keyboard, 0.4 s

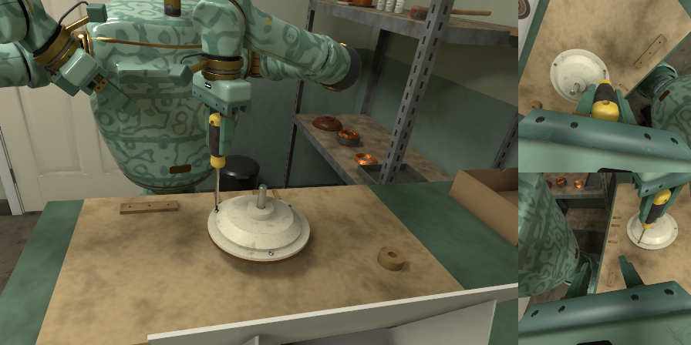R -220 217 611, 58 71 39, 56 0 -83, 50. L -49 262 569, 0 100 0, -61 0 79, 33. Base. Camera 471, 4 48 87, 100 -9 0

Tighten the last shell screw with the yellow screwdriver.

L> r4 e1 x10
